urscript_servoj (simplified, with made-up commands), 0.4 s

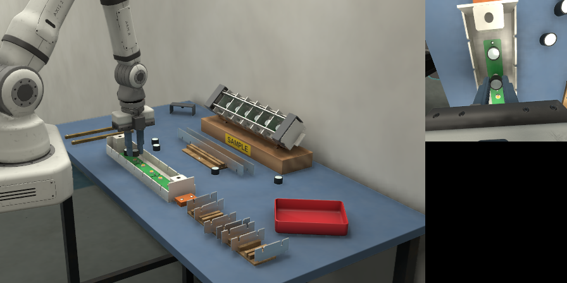R joints -28 32 136 0 11 -75, 375 169 42, 1 0 -100, 98 21 1, 22. Torso joints 532. Base. Camera 35 -1371 670, 33 87 -36, 94 -35 0
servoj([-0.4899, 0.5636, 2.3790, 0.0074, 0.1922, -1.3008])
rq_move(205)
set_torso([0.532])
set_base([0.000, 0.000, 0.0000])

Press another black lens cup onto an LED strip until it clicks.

servoj([-0.4920, 0.6106, 2.3707, 0.0104, 0.1540, -1.3014])
rq_move(253)
